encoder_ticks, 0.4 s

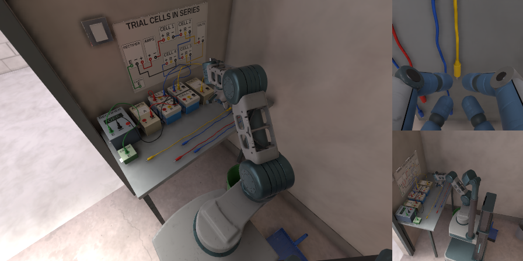R joints 86 -72 40 80 35 45 -3, 509 -430 74, 4 -43 -90, 76 -57 31, 24, tips 0 -22 157, 21 0 158, 0 21 157, -21 0 158. Torso joints 527. Base. Head -34 50. Camera 4 120 695, 53 -36 -77, -56 -83 0
3022,1234,2503,2963,2449,2555,2018,24,0,-22,157,21,0,158,0,21,157,-21,0,158,527,0,0,2048,1662,2617

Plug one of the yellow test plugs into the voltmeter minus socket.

3019,1248,2512,2954,2444,2553,2011,23,0,-22,157,21,0,157,0,21,157,-22,0,158,527,0,0,2048,1662,2617
